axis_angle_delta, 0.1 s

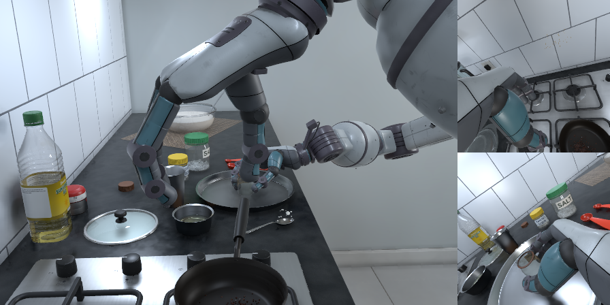R 751 -249 929, 58 69 -43, 76 -65 0, 41, tips 23 25 153, 35 86 155, 9 86 154. L 828 376 1200, 5 -9 -99, -92 -40 -1, 76, tips 21 -9 153, 30 -105 154, 6 -106 154. Camera 811 789 1358, -1 -95 -31, -100 2 -2

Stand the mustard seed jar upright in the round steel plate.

right position: -0.1 -0.3 0.3; rotation: -0.21 0.97 -0.11 0.2; gripper: 4.9; thumb: 0.0 -0.5 0.0; index: 0.0 0.6 0.0; middle: -0.1 0.7 0.0
left position: -1.1 -5.5 -1.8; rotation: -0.90 -0.43 0.09 5.6; gripper: 7.3; thumb: 0.0 -0.2 0.0; index: 0.0 0.0 0.0; middle: 0.0 0.1 0.0
